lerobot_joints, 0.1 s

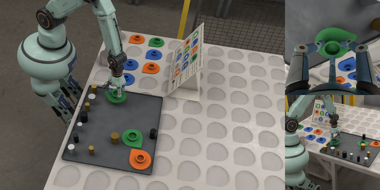R joints 24 35 118 9 19 -149, 367 -182 59, 0 -1 -100, -44 90 -1, 45, tips 0 -31 146, 26 15 146, -27 16 146. Torso joints 278. Base. Camera 596 -1283 1292, -5 67 -74, 98 16 7
{"j1.pos": 24.4, "j2.pos": 35.5, "j3.pos": 118.2, "j4.pos": 8.8, "j5.pos": 19.3, "j6.pos": -148.6, "grip.pos": 32, "thumb_x.pos": 0.0, "thumb_y.pos": -30.6, "thumb_z.pos": 146.1, "index_x.pos": 26.3, "index_y.pos": 15.2, "index_z.pos": 146.2, "middle_x.pos": -27.0, "middle_y.pos": 15.7, "middle_z.pos": 145.8, "t1.pos": 278.1, "forward.pos": 0.0, "left.pos": 0.0, "turn_left.pos": 0.0}

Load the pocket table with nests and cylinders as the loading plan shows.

{"j1.pos": 16.4, "j2.pos": 33.9, "j3.pos": 120.8, "j4.pos": 7.2, "j5.pos": 18.1, "j6.pos": -146.8, "grip.pos": 22, "thumb_x.pos": 0.0, "thumb_y.pos": -14.8, "thumb_z.pos": 140.9, "index_x.pos": 6.3, "index_y.pos": 3.4, "index_z.pos": 137.2, "middle_x.pos": -7.1, "middle_y.pos": 4.4, "middle_z.pos": 137.5, "t1.pos": 278.1, "forward.pos": -0.2, "left.pos": -0.2, "turn_left.pos": 0.0}
